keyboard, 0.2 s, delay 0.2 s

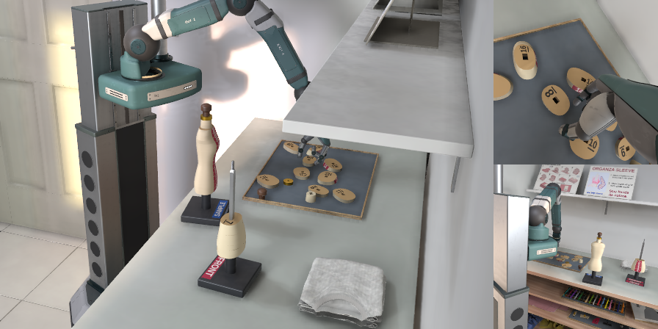R 236 820 1846, -38 93 3, 92 38 -7, 30, tips 15 16 125, 15 77 125, 6 44 74. Base. Camera 861, 1 42 91, 100 -3 0

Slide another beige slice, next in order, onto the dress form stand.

> a4 f2 w3 q1
